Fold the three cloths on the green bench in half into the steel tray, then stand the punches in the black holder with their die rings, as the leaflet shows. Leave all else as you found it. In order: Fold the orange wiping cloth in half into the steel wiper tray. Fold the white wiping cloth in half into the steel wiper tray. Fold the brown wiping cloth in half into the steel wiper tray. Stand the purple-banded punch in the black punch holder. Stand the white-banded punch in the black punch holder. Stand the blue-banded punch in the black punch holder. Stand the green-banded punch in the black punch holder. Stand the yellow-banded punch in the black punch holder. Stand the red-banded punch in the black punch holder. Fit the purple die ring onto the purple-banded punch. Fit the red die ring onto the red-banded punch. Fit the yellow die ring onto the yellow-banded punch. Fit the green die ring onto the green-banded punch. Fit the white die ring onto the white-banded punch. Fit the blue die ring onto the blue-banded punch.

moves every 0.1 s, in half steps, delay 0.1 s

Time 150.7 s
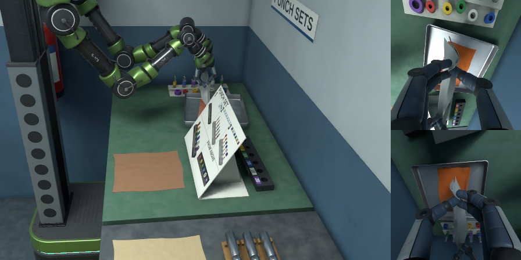C531 R522688671513599500401513497000t500498641i512509644m488509646e428674635 L521688717513599502597487519000t500497641i512485645m488485645e421676716

R578502499501502494500 L578502501503502494500
R576502499501502494500 L576502501503502494500
R573502497501502494500 L572502499501502492500
R571502497501502494500 L571502497
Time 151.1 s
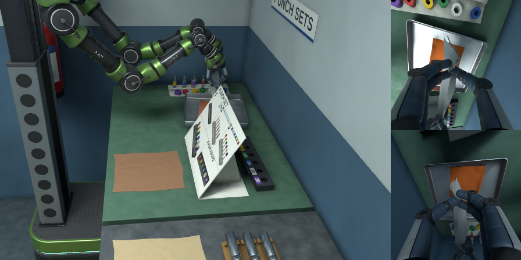C531 R535689672516599500401516498000t500498641i512509644m488509646e436668636 L535689718515599503597485518000t500497641i512485645m488485645e429670716

R567502496501500494500 L567502496501500494500
R563502496501500494500 L563502496501500494500
R559502496 L559502496
R555502495501502494500 L553502495501502494500
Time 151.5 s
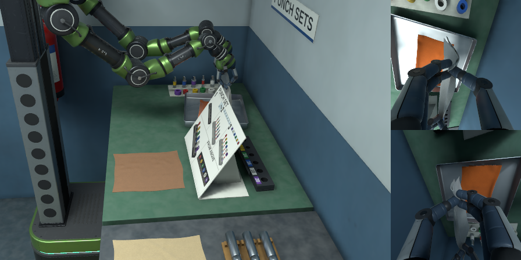C531 R547689672518598500402518499000t500498641i512509644m488509646e443662637 L546689718518598503597482517000t500497641i512485645m488485645e436664716

R549502497 L549502495
R543502496 L541502496
R528500497 L526500496
hold
